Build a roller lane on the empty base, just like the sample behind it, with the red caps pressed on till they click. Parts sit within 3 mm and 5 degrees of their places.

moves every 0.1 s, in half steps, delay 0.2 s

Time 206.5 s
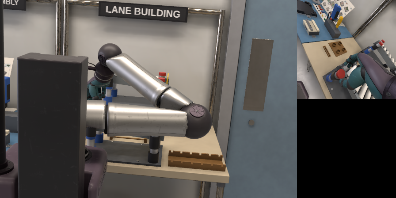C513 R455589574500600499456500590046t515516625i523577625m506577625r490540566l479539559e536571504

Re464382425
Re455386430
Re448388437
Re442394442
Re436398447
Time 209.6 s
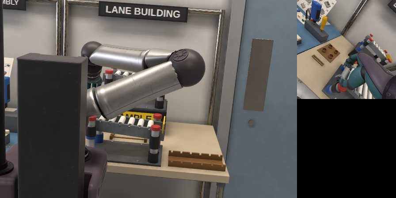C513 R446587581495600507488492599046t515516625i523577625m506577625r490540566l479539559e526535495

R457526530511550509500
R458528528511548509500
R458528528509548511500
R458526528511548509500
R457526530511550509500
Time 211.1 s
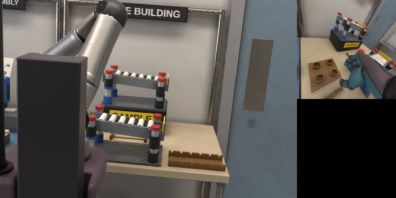C513 R421604600497594534580482558046t515516625i523577625m506577625r490540566l479539559e471506547

R484570509505520503500e456560568
R493548501
hold
hold
R502500499
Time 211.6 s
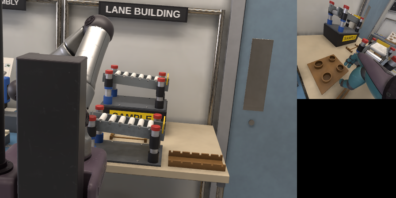C513 R416618604500593538589483542046t515516625i523577625m506577625r490540566l479539559e459520565

hold
hold
hold
hold
R503498497
R504496499
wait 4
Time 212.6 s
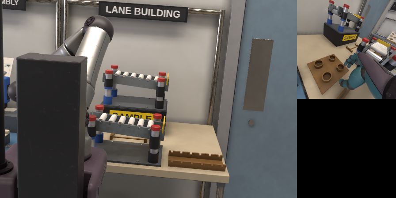C513 R416618604500593538589483542046t515516625i523577625m506577625r490540566l479539559e459520565

hold
hold
hold
hold
hold
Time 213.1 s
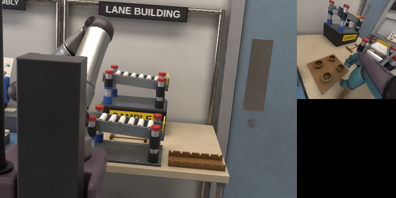C513 R416618604500593538589483542046t515516625i523577625m506577625r490540566l479539559e459520565

hold
hold
hold
hold
hold
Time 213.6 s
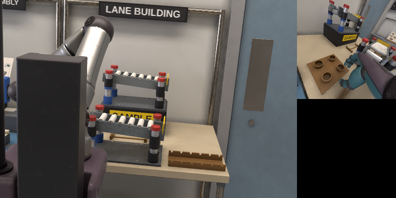C513 R416618604500593538589483542046t515516625i523577625m506577625r490540566l479539559e459520565

done
